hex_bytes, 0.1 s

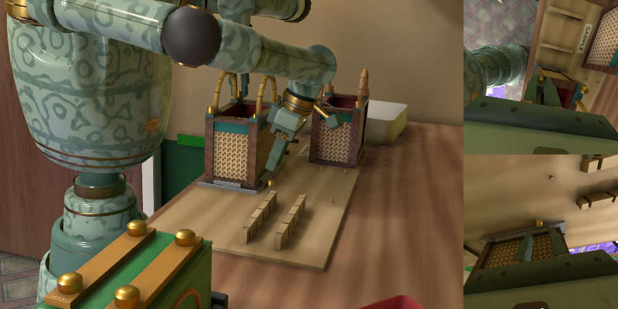R 99 341 1019, -29 95 10, -33 0 -94, 34. L 25 229 1199, 8 98 20, 94 -1 -33, 15. Base. Camera 406, 1 31 95, 100 -3 0

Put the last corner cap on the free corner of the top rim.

800800800800800800B1D7FD7FD7F2800800800E05800800800
